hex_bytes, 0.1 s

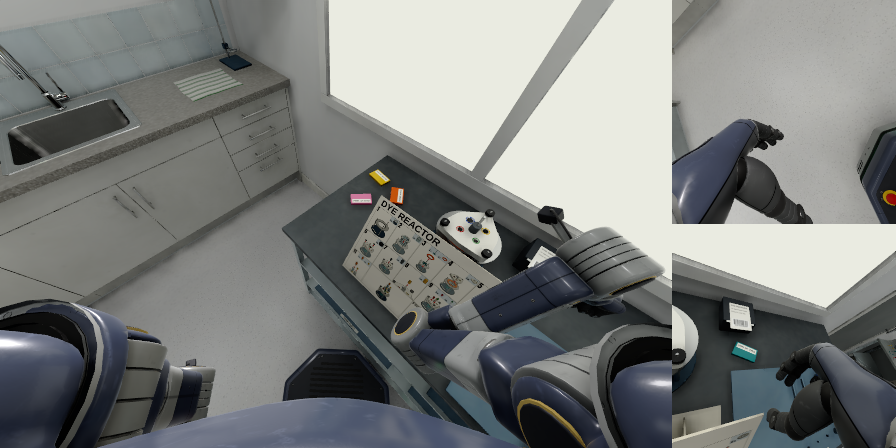R 442 471 148, -2 100 -1, 100 2 9, 37, tips 15 21 124, 24 73 125, 6 73 126, -10 40 66, -21 39 60. L -466 977 -57, 43 81 -40, 71 -57 -41, 96, tips 15 12 123, 21 -106 124, 4 -106 125, -13 -107 122, -28 -104 102. Base. Camera 1571, 0 82 57, 100 0 0

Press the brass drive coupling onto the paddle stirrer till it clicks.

72A8038787FE8088959D0800800800800800800800800800800800800800800800800800800800800800000800800800800800800800800800800800800800800800800800800
